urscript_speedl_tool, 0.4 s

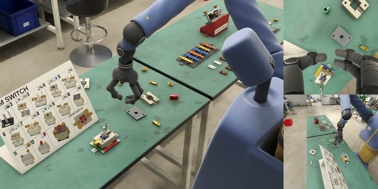R -78 1125 1397, -5 100 1, 96 5 -27, 17, tips 0 -21 158, 15 19 160, -15 19 160. Base. Camera 1236, 0 62 79, 100 0 0

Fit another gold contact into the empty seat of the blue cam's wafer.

speedl(in_tool([0.254, 0.083, -0.004, -0.02, -0.03, -0.91]), a=5)
rq_move(225)
set_thumb([0.000, 0.000, 0.000])
set_index([0.000, 0.000, 0.000])
set_middle([0.000, 0.000, 0.000])
set_base([0.000, 0.000, 0.000])
